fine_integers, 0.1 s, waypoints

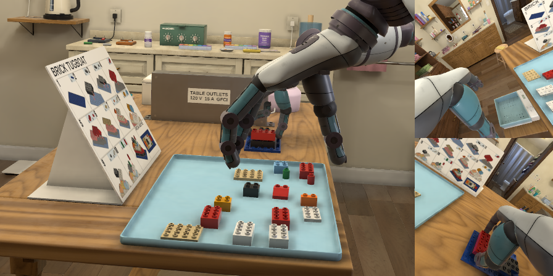R 761 -325 52, 3 1 -100, 99 15 3, 36, tips 22 20 153, 22 97 155, 9 56 79. L 581 543 215, 0 0 -100, -94 -33 0, 119, tips 22 14 152, 30 -130 154, 6 -130 154. Base. Camera 458 1436 438, 24 -94 -23, -97 -26 4
76101,-32482,5159,20367,23761,431,3595,2158,1995,15295,2173,9703,15451,888,5556,7893,58125,54269,21542,25588,-18169,1,11900,2155,1358,15193,2990,-12960,15359,580,-13013,15447,0,0,0

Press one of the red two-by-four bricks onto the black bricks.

76186,-32475,3445,20389,23855,342,2129,2455,5129,14616,2587,6597,14826,889,5558,7883,58224,54166,21547,25518,-18280,-36,11900,2156,1358,15193,2991,-12959,15360,582,-13012,15448,13,-19,3
